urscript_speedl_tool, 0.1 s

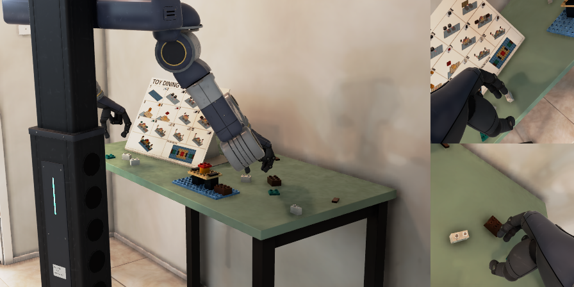R 123 588 2016, -1 100 -1, 92 1 40, 43, tips 15 18 124, 23 76 125, 6 76 125, -10 41 67, -21 40 60. L -347 526 2239, 0 100 0, -93 0 -37, 41, tips 15 -18 124, 24 -75 126, 7 -75 126, -10 -40 66, -21 -39 60. Base. Camera 1413, 0 24 97, 100 1 0

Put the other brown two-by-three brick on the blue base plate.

speedl(in_tool([0.043, 0.183, 0.034, 0.00, 0.00, 0.46]), a=5) # right
rq_move(143) # right
set_thumb([0.000, 0.000, 0.000]) # right
set_index([0.000, 0.000, 0.000]) # right
set_middle([0.000, 0.000, 0.000]) # right
set_ring([0.000, 0.000, 0.000]) # right
set_little([0.000, 0.000, 0.000]) # right
speedl(in_tool([0.000, 0.000, 0.000, 0.00, 0.00, 0.00]), a=5) # left
rq_move(144) # left
set_thumb([0.000, 0.000, 0.000]) # left
set_index([0.000, 0.000, 0.000]) # left
set_middle([0.000, 0.000, 0.000]) # left
set_ring([0.000, 0.000, 0.000]) # left
set_little([0.000, 0.000, 0.000]) # left
set_base([0.000, 0.000, 0.00])
